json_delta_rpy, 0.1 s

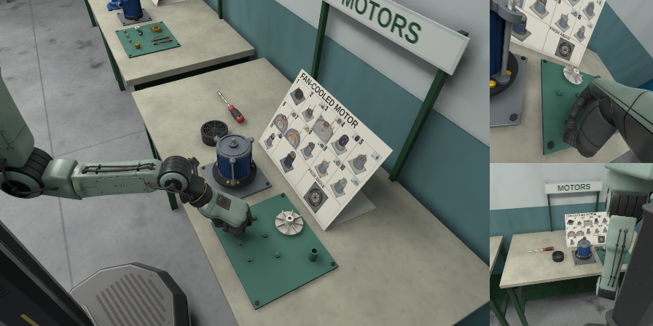R 404 -287 15, 0 0 -100, 63 -78 0, 0, tips 22 44 129, 25 67 131, 8 52 81, -13 49 72. Base. Camera 77 -704 835, 46 51 -72, 74 -67 0

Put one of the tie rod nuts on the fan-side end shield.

{"arm": {"position": {"x": 0.1, "y": -0.1, "z": 7.9}, "middle": {"middle_x": 0.0, "middle_y": -0.1, "middle_z": -1.2}}}
